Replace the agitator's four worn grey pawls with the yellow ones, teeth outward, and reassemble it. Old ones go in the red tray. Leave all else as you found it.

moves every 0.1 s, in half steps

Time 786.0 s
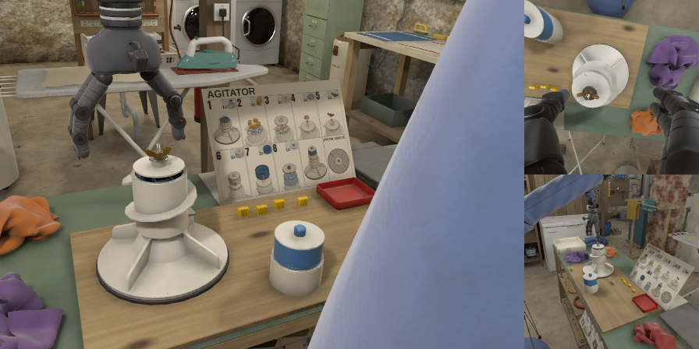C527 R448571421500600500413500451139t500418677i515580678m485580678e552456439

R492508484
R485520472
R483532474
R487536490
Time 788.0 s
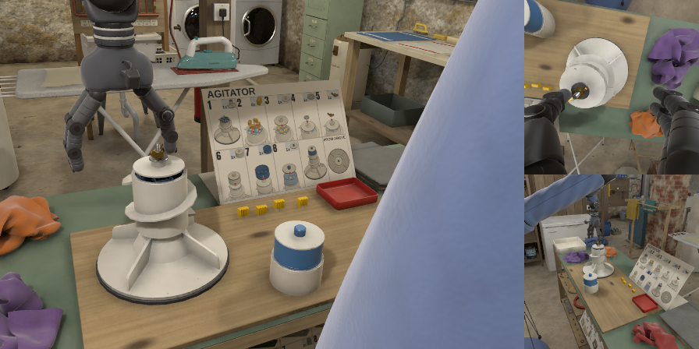C527 R442579424500600499413500451140t500418677i515580678m485580678e547461440

R444498494t500499499
R451498468
R475496447e471498486
R502494439t500504501
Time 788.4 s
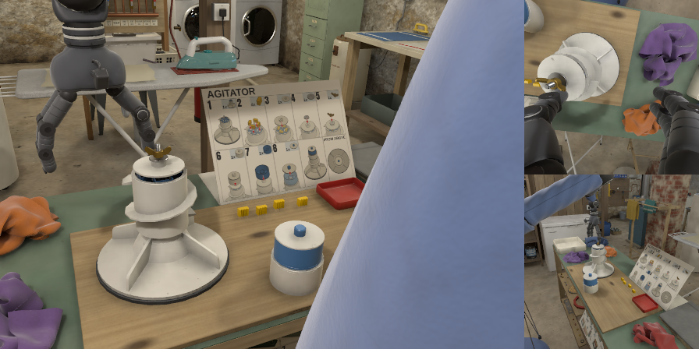C527 R433579420500600500413500451143t500415675i515580678m485580678e538461437

R532494449
R550496469t500503501
R556498500
R549500526t500499500e547504520
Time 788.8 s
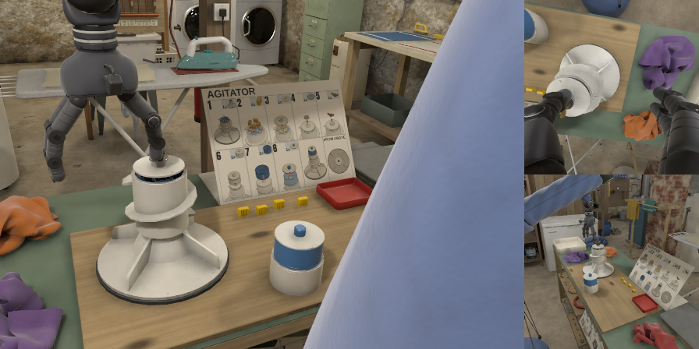C527 R442578414500600501413500450136t500421677i515580678m485580678e544461439

R525500546t500497500e531504514
R497498553t500496500e507506506
R470498544e480508497
R449498524t500497499
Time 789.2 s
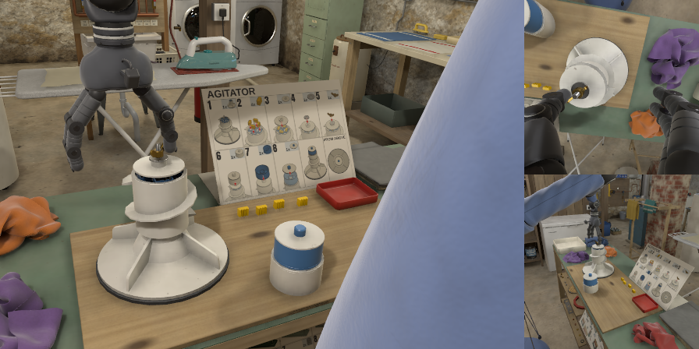C527 R442578424500600499413500451140t500417677i515580678m485580678e547461440

R444498494
R452496465t500501500
R474494446t500503501
R502496439t500504501
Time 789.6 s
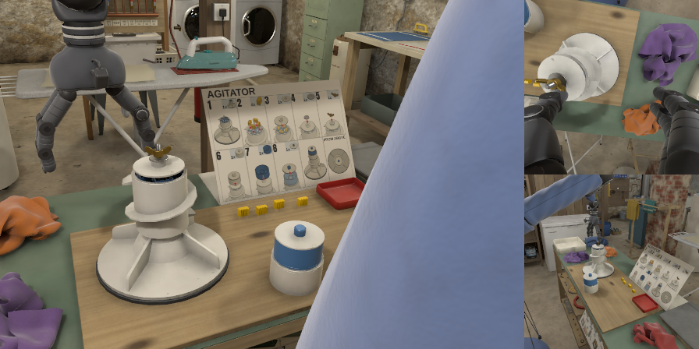C527 R433579421501600500413500451143t500414676i515580678m485580678e538462437

R532496449t500504501e517496504
R552496469e539494513
R556496501e550500519
R548498529e549506520
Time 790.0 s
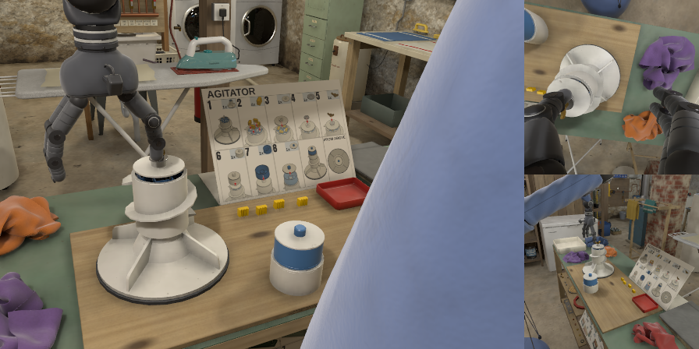C527 R442578414500600501413500450136t500421677i515580678m485580678e544460439

R523500549
R495500553t500497499
R469498542t500496499
R449498522
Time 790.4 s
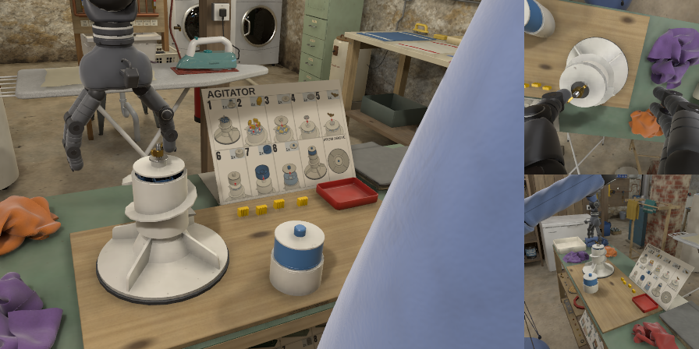C527 R443578423500600500413500451139t500418677i515580678m485580678e546462440

R445496491
R452496465e452498482
R477496447t500503501
R500496440
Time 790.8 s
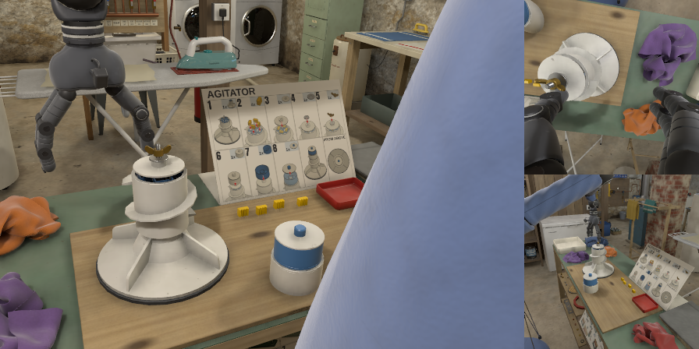C527 R433578421501600500413500451143t500415676i515580678m485580678e537461437

R510496460t500504501
R504496483
hold
hold
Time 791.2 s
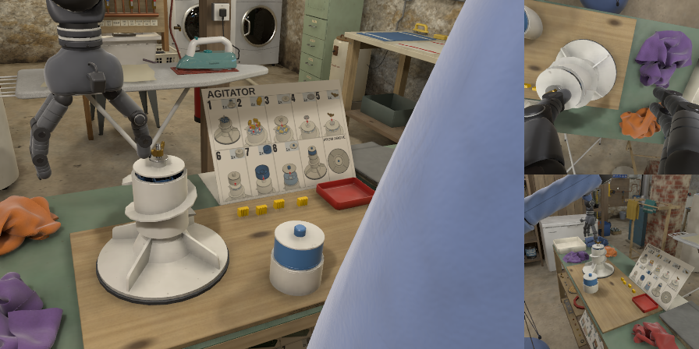C527 R434578415500600500413500450138t500419677i515580678m485580678e537461437

R523498489t500499500
R550498485
R557498503e550500519
R550498528t500498499e547500516
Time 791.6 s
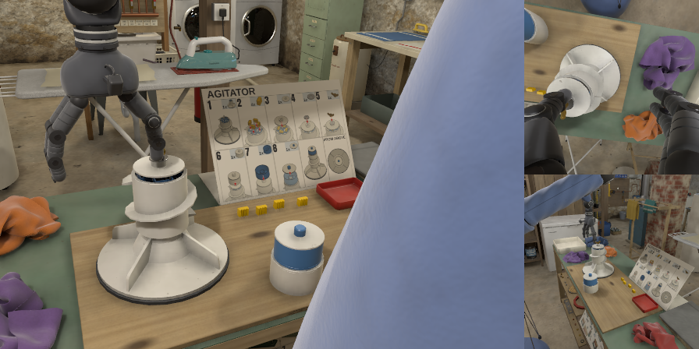C527 R440578413500600500413500450137t500420677i515580678m485580678e545461439

R523498547t500496499
R495500553
R466500539
R455498522t500505500i500496500m500496500
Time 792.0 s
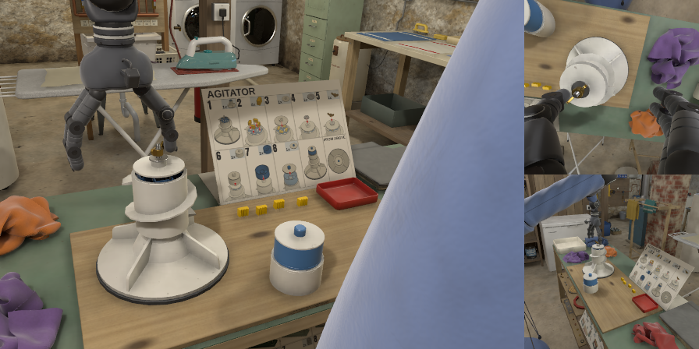C527 R442579424500600499413500451140t500417677i515580678m485580678e546462440

R484496524t500513500i500488500m500488500
R526498533t500513500i500488500m500488500e530500510
R564498522t500509500i500490500m500490500
R580502501t500505500
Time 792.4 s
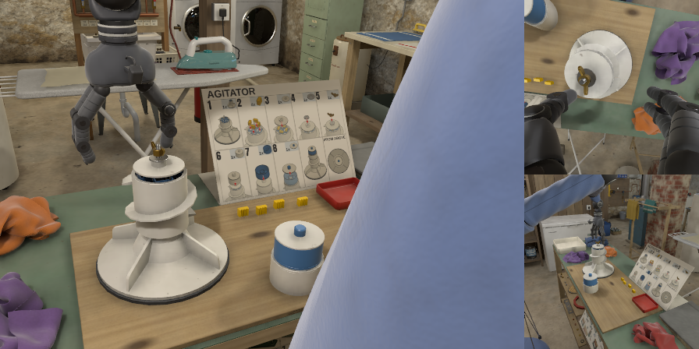C527 R446579430500600500413500451116t500430677i515568678m485568678e551462442

R568514493t500495500m500498500
R544526491t500504502i500492501m500492501
R520534492t500502500i500499500m500499500
R507534495t500505500i500497500m500497500e499518509
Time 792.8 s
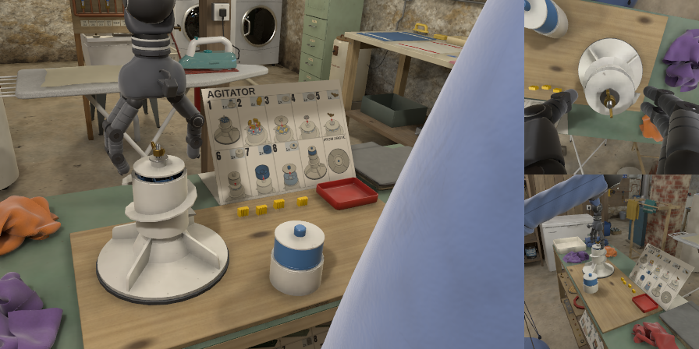C527 R456583429500600500413500450111t500430678i515563678m485564679e560465445

R501520497t500501499i500503500m500503500
Ri500502500m500502500
hold
hold
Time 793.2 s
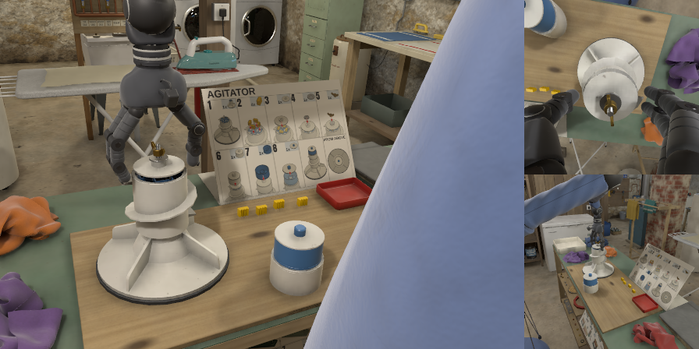C527 R456587429500600500413500451109t500433677i515565679m485565679e559466446

Rt500505500i500497500m500497500
Rt500513500i500489500m500489500
R499498496
Ri500489500m500489500
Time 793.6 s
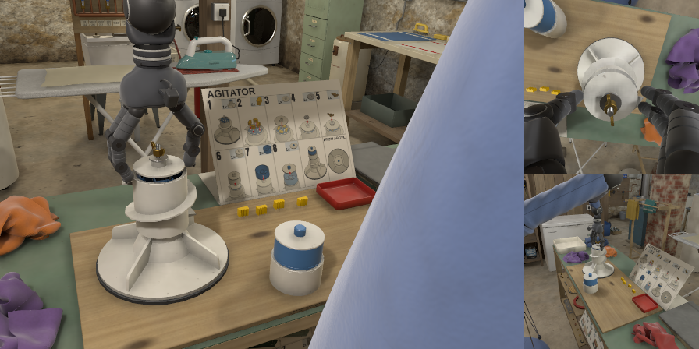C527 R456587429500600500413500451096t500441677i515559678m485559679e559466446

Rt500496500i500489499m500489499
Rt500495500i500501500m500501500
Rt500498500i500501500m500501500
Rt500510500i500495500m500495500
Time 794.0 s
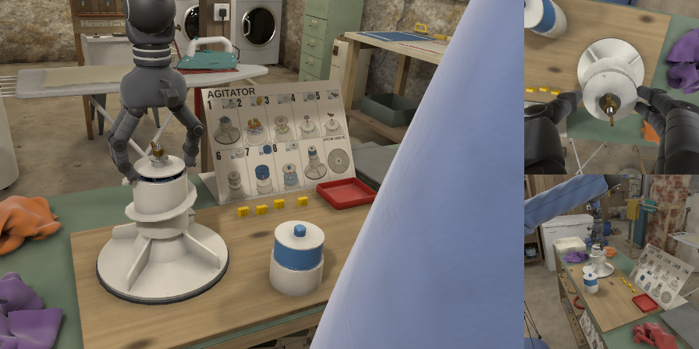C527 R456587429500600500413500450090t500439677i515552678m485553678e559466446

Rt500511499
hold
Rt500508499i500494499m500492499
Rt500509499
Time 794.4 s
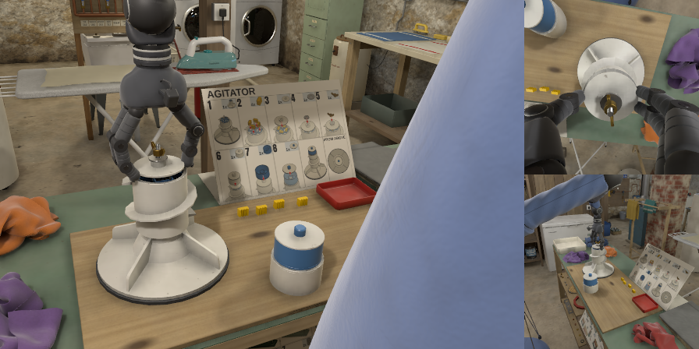C527 R456587429500600500413500451082t500445676i515548678m485550678e559466446

Ri500493499m500491499
R499488496t500509500i500494500
R499478496
R501468497
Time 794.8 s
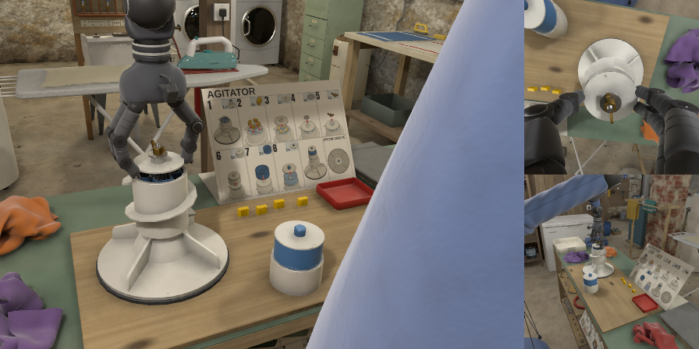C527 R456584429500600500413500450081t500444677i515547678m485549678e560465445

R501462497
R500452496
R500444496e508474488
R507446497e515472488
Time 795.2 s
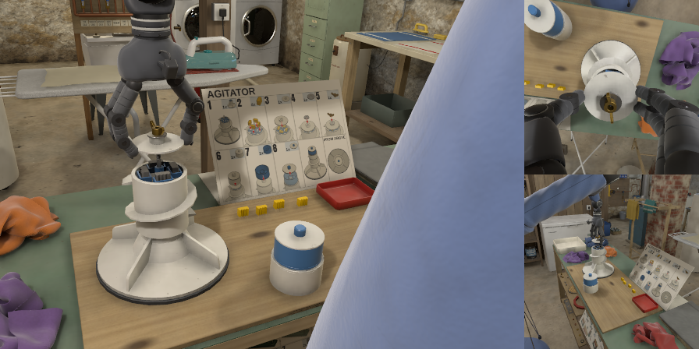C527 R457574429500600500413500451081t500444677i515547678m485549678e562460443

R519456495
R541474490
R563490486
R584498484
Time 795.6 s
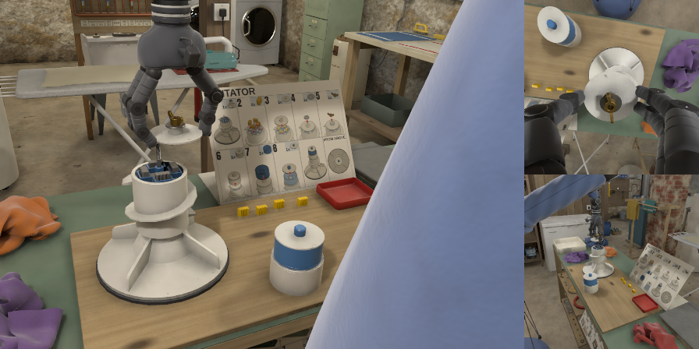C527 R465570428500600500413500451081t500444677i515547678m485549678e571457443

R599502483e592506511
R604512481e594512510
R603524479e593524513
R598538481e585534514
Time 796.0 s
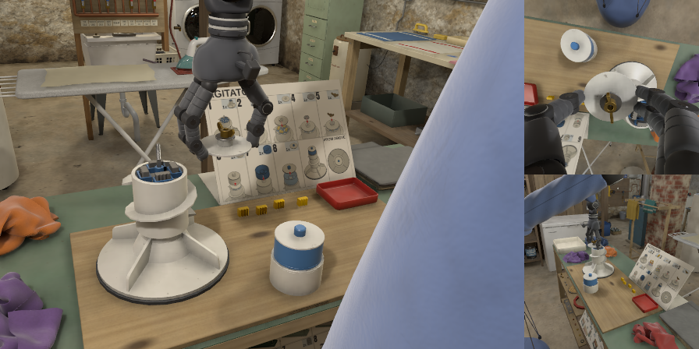C527 R490574424499600501413500450081t500444677i515547678m485549678e591459445

R592550483e581540514
R590554482e576544513
R590556482e578548512
R590556482e578548508
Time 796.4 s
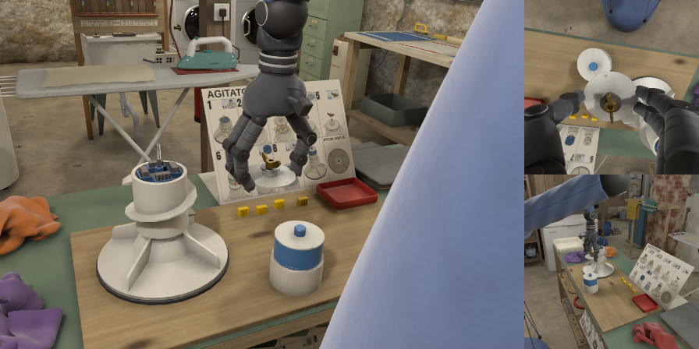C527 R507585421500600500413500451081t500444677i515547678m485549678e608468448

R582556485e573550506
R562560489e553550509
R538564492e527548513
R517566493e506542515
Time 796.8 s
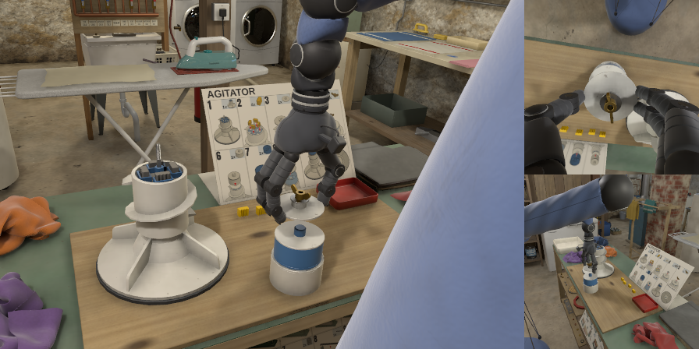C527 R521601419500600500413500450081t500444677i515547678m485549678e618478450

R504556494e492536514
R500540496e494528511
R501524497e502520506
R501508497
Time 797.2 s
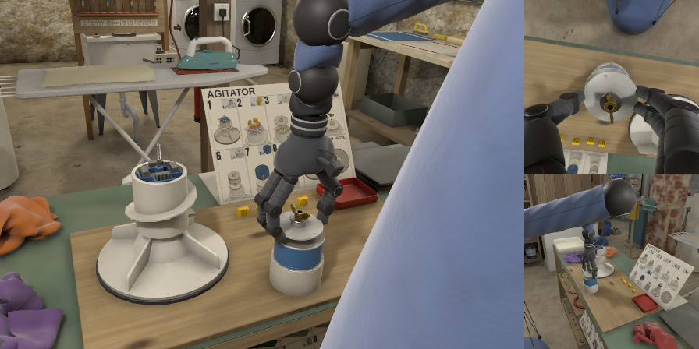C527 R522609419500600500413500450081t500445677i515547678m485549678e616483452

hold
R499496496
hold
hold
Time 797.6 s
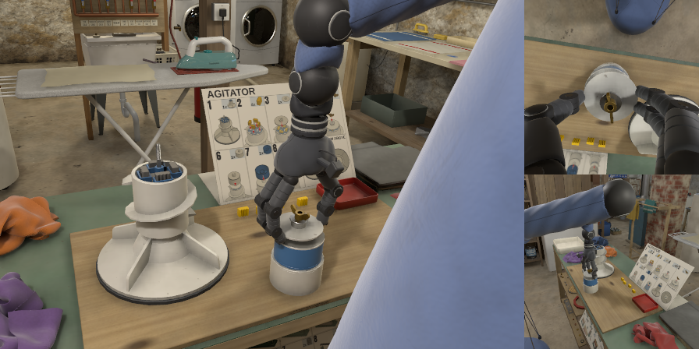C527 R521609419500600500413500450081t500445677i515547678m485549678e616483452

hold
Rt500504500i500497500m500496500
Rt500501500i500499500m500499500
Rt500498500i500502500m500502500
Rt500497500i500503500m500503500
Rt500496500i500504500m500504500
Rt500493500i500511500m500510500
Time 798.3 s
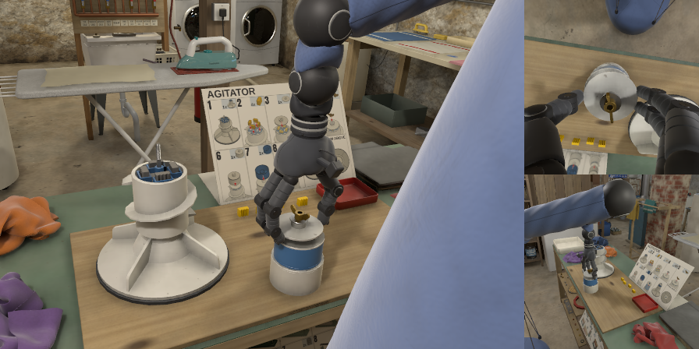C527 R522609419500600500413500450087t500441677i515550678m485552678e616483452

Rt500493500i500513500m500511500
Rt500497500
hold
hold
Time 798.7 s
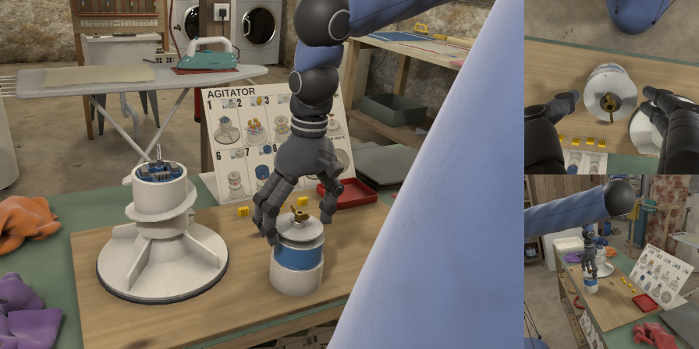C527 R522609419500600500413500450103t500436677i515562678m485562678e616483452

hold
hold
R499486498
R499462498
R497436497t500511500i500492500m500492500
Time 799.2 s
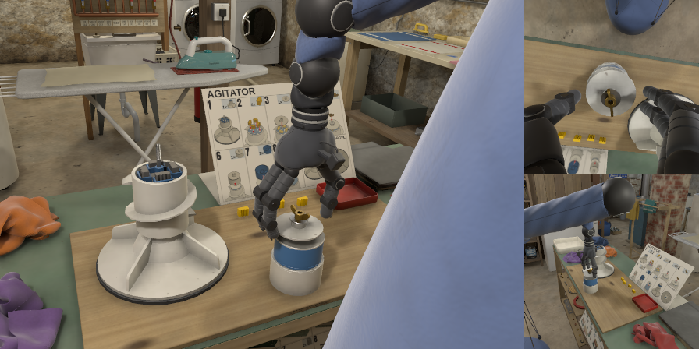C527 R522606419500600500413500450103t500436677i515562678m485562678e617482451

R490414495t500514500i500489500m500488500e519458482
R465408499500498500500i500489500m500488500e491446482
R429416500i500488498m500488497e451444489
R404426501499498498500i500488493m500488491e420448493
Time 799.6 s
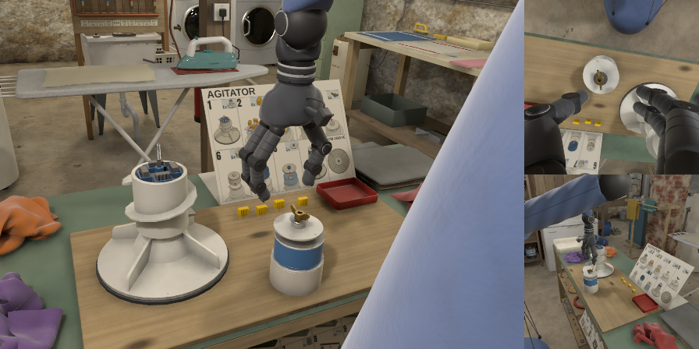C527 R514588419499600500414500450078t500449677i515551678m485550678e614470448

R389426503499496498500t500505497i500488488m500488487e408448491
R387434503500496500500t500510490i500487484m500488485e408456491
R387446503501496502500t500512485i500489488m500489490e406464490
R389464503t500512485i500490493m500489494e402476491
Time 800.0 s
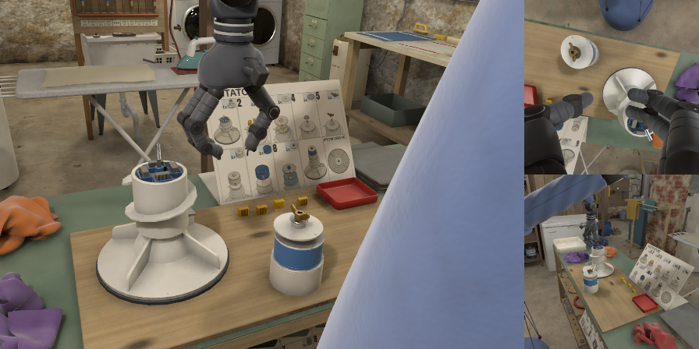C527 R487573421500600500415500447048t500461665i515532661m485532661e592459445

R391480502501498502500t500509490i500491498m500491498e403488493
R394494503i500494500e403498495
R400506503501498502500t500504499i500495500m500496500e408506495
R423524500t500504500
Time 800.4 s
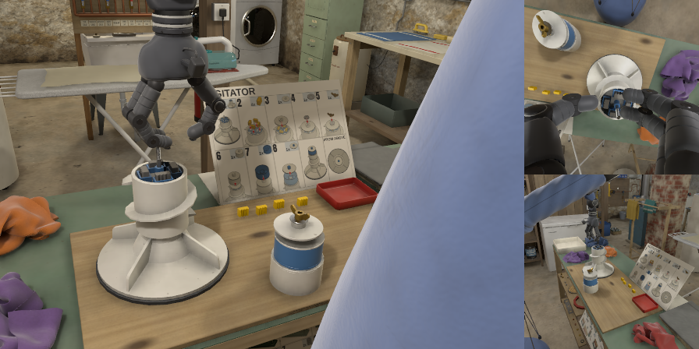C527 R465574422501600499416500446033t500469658i515525660m485524660e570457443

R454542499t500506501
R482552498t500503500
R497550499t500503499i500498499m500498499
R501536497t500499500i500499500m500499500
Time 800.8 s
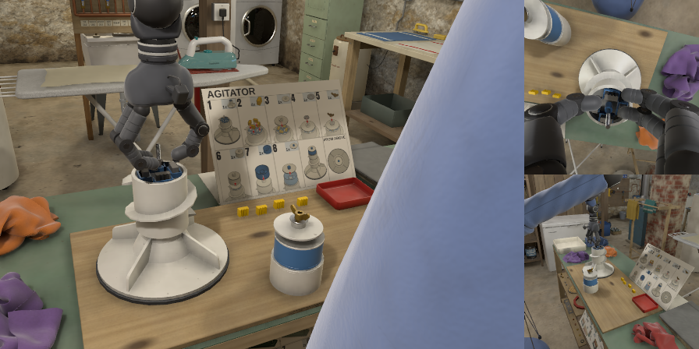C527 R461584422500600500416500446027t500474658i515523660m485523660e562463445

Rt500502499i500498499m500498499
R500502496t500501501i500501501m500501501
Ri500501500
hold
hold
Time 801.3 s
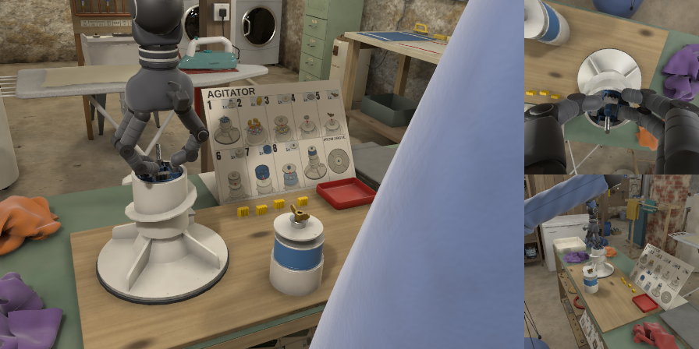C527 R461586422500600500416500446026t500475659i515523660m485523660e562465446

hold
R501498497
hold
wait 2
R499508498e496502500
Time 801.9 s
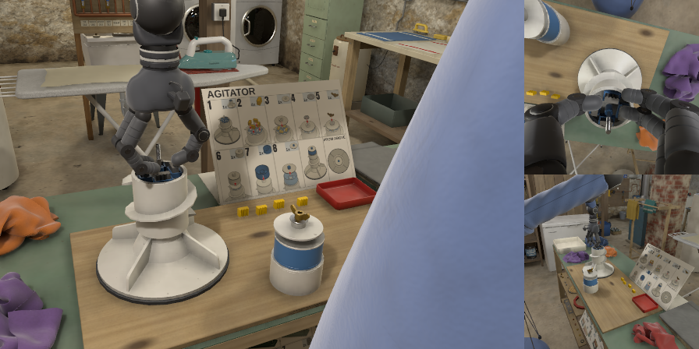C527 R461586422500600500416500446026t500475659i515524660m485523660e562465446

R499518498e492508501
R499520496
R499514496t500505500i500496501m500495500
R501506497
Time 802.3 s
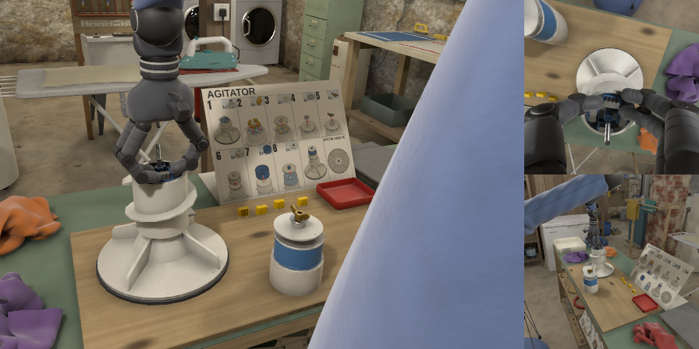C527 R461590422500600500416500446023t500477659i515522660m485522660e561466446

Rt500505500i500495500m500495500
Rt500504500i500494500m500498500
R499498496t500499499i500499499m500499499
R499498496t500500498i500499499m500497498
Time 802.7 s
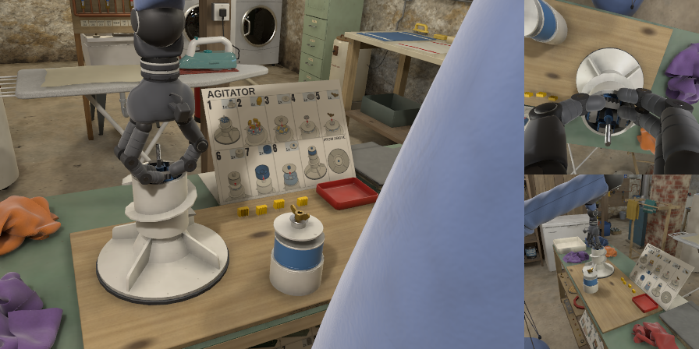C527 R461590422500600500416500446017t500479659i515518660m485520661e561466447

Rt500501498i500500499m500496498
Rt500503499i500498499m500496499
R501494497
R501472497
